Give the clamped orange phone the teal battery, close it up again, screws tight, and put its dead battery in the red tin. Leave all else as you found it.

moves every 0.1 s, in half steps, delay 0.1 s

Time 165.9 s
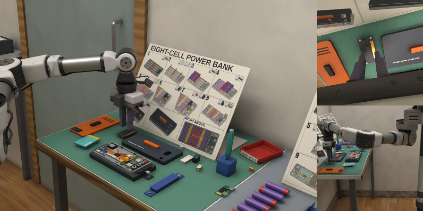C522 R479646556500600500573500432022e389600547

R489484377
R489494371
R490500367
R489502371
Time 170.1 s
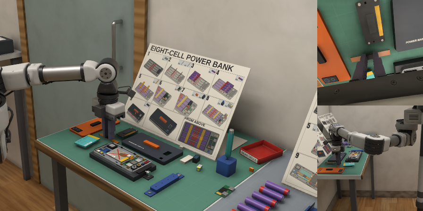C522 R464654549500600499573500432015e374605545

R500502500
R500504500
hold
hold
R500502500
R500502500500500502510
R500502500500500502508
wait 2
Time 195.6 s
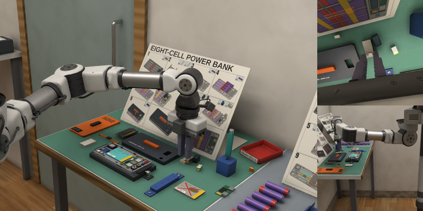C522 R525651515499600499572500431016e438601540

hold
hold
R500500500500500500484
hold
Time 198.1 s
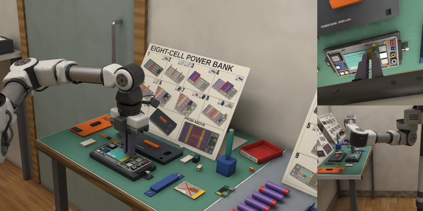C522 R484647510499600499573500432008e403600548

R502520502500500500500
R500516500
hold
hold
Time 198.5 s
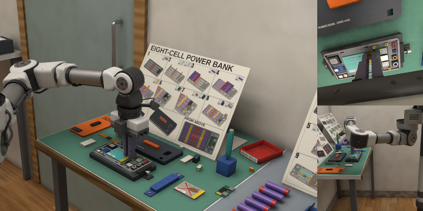C522 R484648510500600499573499432008e402602548

R500506500
R500498498
R500496498
hold
hold
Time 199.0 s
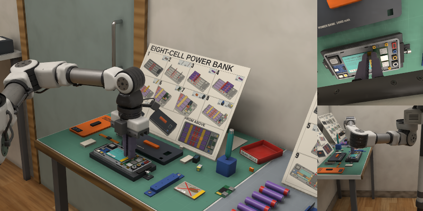C522 R484648510499600499573500432008e403601548

R500498500
R500500500500500500510
R500500500500500500508
hold
hold
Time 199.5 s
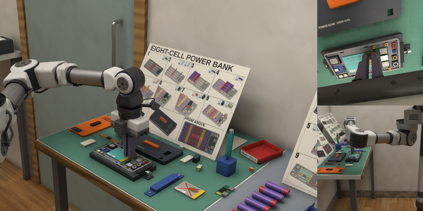C522 R484648510499600499573500432012e403601548

hold
hold
hold
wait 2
R494478512
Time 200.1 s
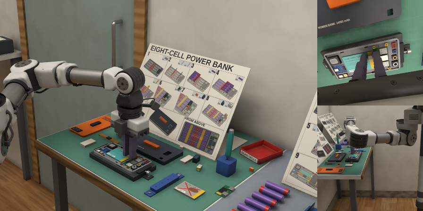C522 R484648510499600499573500432016e403601548

R485460529
R467466565e440462491
R452488594500500500507e416476490
R443498616e408498490
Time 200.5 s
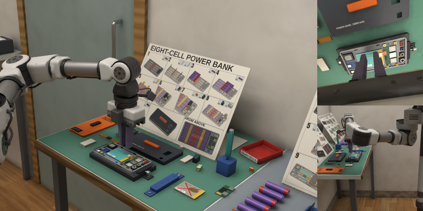C522 R480643519499600499573500432016e397598548

R443502618e418518491
R445508614e432518489
R450516602
R463532573
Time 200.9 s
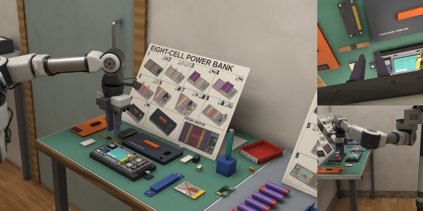C522 R468644542500600499573499432023e380599546

R480546539
R493536514
R500516504
hold
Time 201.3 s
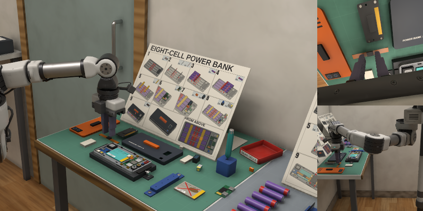C522 R464651550500600499573500432023e375604545

hold
R500514500
R500526498
R500522498
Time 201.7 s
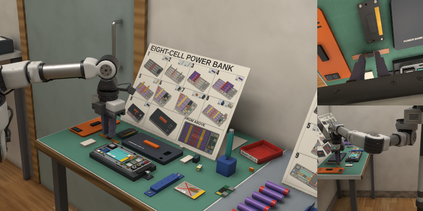C522 R464653550499600499573500432023e375604545

R500508500
hold
hold
R500500500500500500477
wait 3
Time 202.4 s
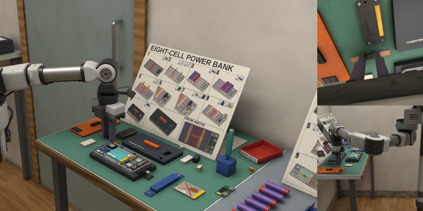C522 R464655549499600499573500432023e374606545

hold
hold
hold
hold
R500476498
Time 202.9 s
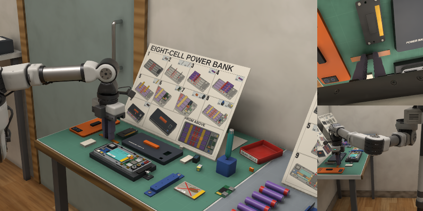C522 R464654549499600499573500432015e374606545

R502450490
R510438462
R519446431
R528468403
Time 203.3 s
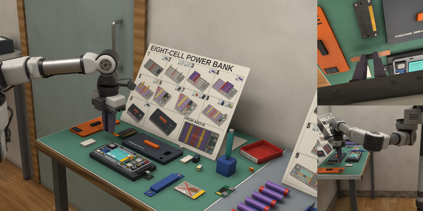C522 R466645545500600499573500432015e375601545

R533488389
R533500383
R533502387
R526510409
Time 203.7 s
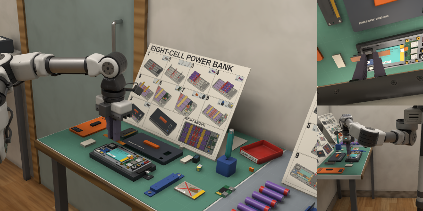C522 R472642523499600500573501432015e384597546

R517520437
R509518468
hold
R500500498
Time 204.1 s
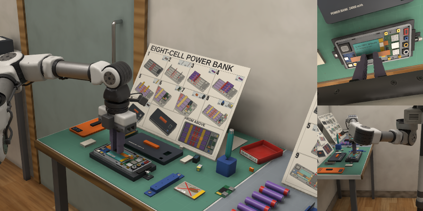C522 R475645511499600500573500432015e392596547

hold
hold
R500512500498500502500
R500524500494500502500
R500528500
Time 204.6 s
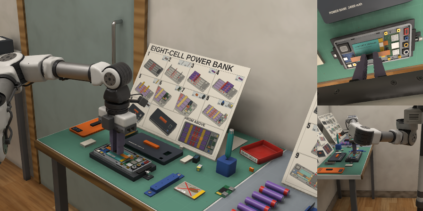C522 R475647511499600498573500432015e392596547

R500522500
R500518500
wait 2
R500506500
R500498500
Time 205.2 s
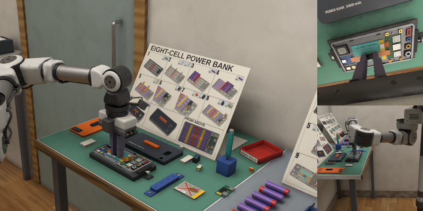C522 R475648511499600497573499432015e392598548

R500496500
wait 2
R500498500
R500500500500500500510
R500500500500500500508
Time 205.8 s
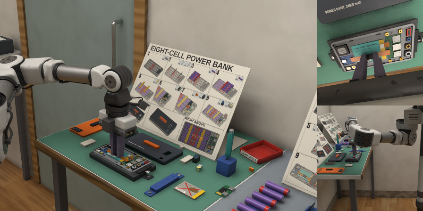C522 R475648511499600497573499432015e392598548

hold
hold
hold
hold
R501478514
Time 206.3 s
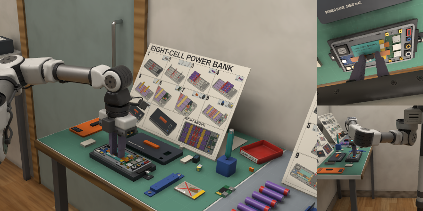C522 R475648511499600497573499432023e392598548

R503460534
R505464574502500500500
R507486608
R511500631502500500500
